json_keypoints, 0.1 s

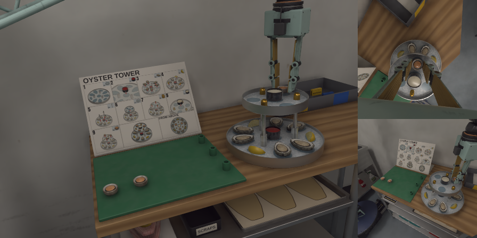R 1015 424 204, -1 0 -100, 52 -86 0, 41. Base. Camera 400 -396 505, 25 89 -38, 95 -31 -9
{"arm": {"points": [1016.8, 424.8, 324.4, 999.8, 450.3, 204.5, 1031.2, 398.5, 204.3]}, "base": [0.0, 0.0, 0.000]}

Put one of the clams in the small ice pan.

{"arm": {"points": [1016.4, 425.4, 317.9, 1001.1, 450.2, 198.0, 1031.2, 400.5, 197.9]}, "base": [0.0, 0.1, 0.000]}
